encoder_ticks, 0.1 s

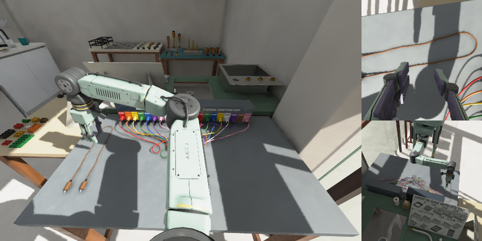R joints 5 101 -80 87 99 -93 2, 661 382 92, 3 12 -99, 99 -14 1, 46. Torso joints 596. Base. Camera 242 2 516, 77 2 -63, 2 -100 0
2102,3193,1134,3033,3179,987,2069,46,596,0,0,2048

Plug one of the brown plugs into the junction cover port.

2077,3181,1151,3064,3198,957,1839,46,596,0,0,2048
